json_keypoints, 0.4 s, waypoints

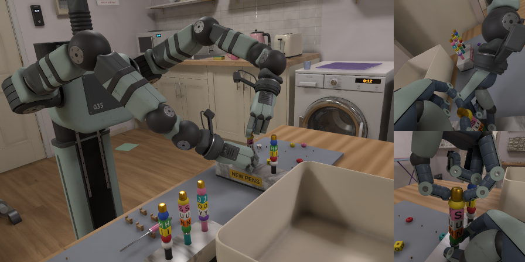R 604 108 66, -6 74 -67, 100 8 1, 0, tips 14 30 104, 14 46 105, 5 38 52, -8 37 47. L 606 102 139, -23 -13 -96, -53 85 1, 5, tips 14 -25 90, 19 -49 92, 6 -37 53, -8 -35 47. Base. Camera 1003 -509 410, -65 69 -32, 74 67 -8
{"right": {"points": [611.0, 18.8, 145.5, 594.2, 107.3, 65.7, 614.2, 108.9, 65.8], "thumb": [13.7, 29.9, 104.0], "index": [13.6, 46.1, 105.0], "middle": [5.4, 38.2, 52.5], "ring": [-8.4, 36.5, 47.1]}, "left": {"points": [633.5, 117.9, 254.9, 599.5, 112.8, 139.3, 612.9, 91.2, 139.1], "thumb": [14.4, -25.2, 90.2], "index": [19.1, -49.0, 92.4], "middle": [5.6, -37.4, 52.9], "ring": [-8.2, -34.7, 47.5]}, "base": [0.0, 0.0, 0.000]}

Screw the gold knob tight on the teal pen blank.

{"right": {"points": [611.2, 17.1, 145.7, 594.6, 105.6, 65.8, 614.6, 107.2, 66.0], "thumb": [14.2, 38.7, 101.3], "index": [15.6, 37.3, 102.5], "middle": [5.3, 37.2, 53.3], "ring": [-8.4, 35.3, 47.6]}, "left": {"points": [634.1, 118.6, 255.2, 596.8, 118.3, 139.5, 617.1, 85.9, 139.4], "thumb": [14.3, -18.3, 90.2], "index": [15.1, -60.6, 91.2], "middle": [5.6, -35.7, 60.8], "ring": [-8.2, -33.4, 54.2]}, "base": [0.0, 0.0, -0.001]}
